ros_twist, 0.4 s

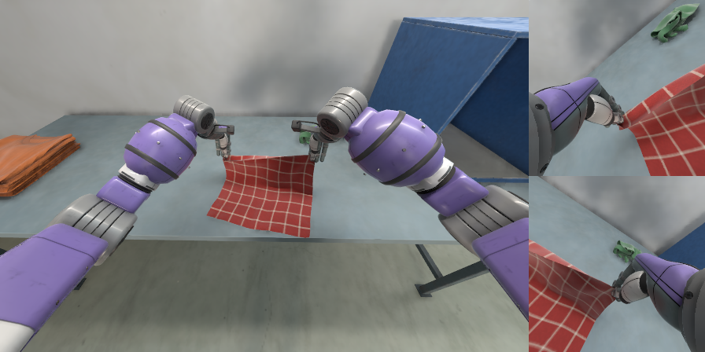R 600 -152 957, 0 0 -100, 98 -18 0, 0, tips 16 49 122, 22 55 127, 4 44 124, -13 47 122. L 668 136 920, 0 0 -100, -99 11 0, 0, tips 16 -44 125, 22 -54 127, 4 -46 123, -13 -47 122. Base. Head 0 45. Camera 172 0 1306, 71 0 -71, 0 -100 0

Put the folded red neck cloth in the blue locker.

right_twist: {linear: {x: -0.096, y: 0.002, z: -0.011}, angular: {x: 0.00, y: -0.02, z: -0.10}}
right_gripper: {position: 0.000}
right_thumb: {thumb_x: 0.000, thumb_y: 0.000, thumb_z: 0.000}
right_index: {index_x: 0.000, index_y: 0.000, index_z: 0.000}
right_middle: {middle_x: 0.000, middle_y: 0.000, middle_z: 0.000}
right_ring: {ring_x: 0.000, ring_y: 0.000, ring_z: 0.000}
left_twist: {linear: {x: -0.072, y: -0.004, z: 0.003}, angular: {x: 0.00, y: -0.01, z: -0.11}}
left_gripper: {position: 0.000}
left_thumb: {thumb_x: 0.000, thumb_y: 0.000, thumb_z: 0.000}
left_index: {index_x: 0.000, index_y: 0.000, index_z: 0.000}
left_middle: {middle_x: 0.000, middle_y: 0.000, middle_z: 0.000}
left_ring: {ring_x: 0.000, ring_y: 0.000, ring_z: 0.000}
cmd_vel: {linear: {x: 0.000, y: 0.000}, angular: {z: 0.000}}
head: {pan: 0.00, tilt: 0.00}
